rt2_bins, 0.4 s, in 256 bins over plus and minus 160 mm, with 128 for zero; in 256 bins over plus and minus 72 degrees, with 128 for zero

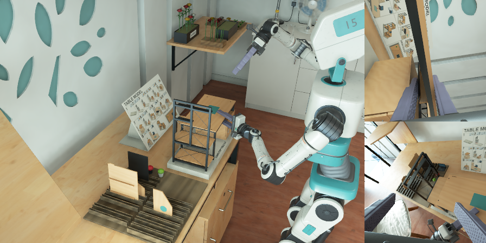R 505 -72 503, 38 65 -66, 35 -76 -55, 128. L 590 -120 199, 88 -47 0, 0 0 100, 30. Base. Camera 70 1590 1248, 34 -78 -52, -91 -41 2

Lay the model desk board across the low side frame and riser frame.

0 128 128 128 128 128 128 0 128 127 128 128 128 128 255 128 128 128
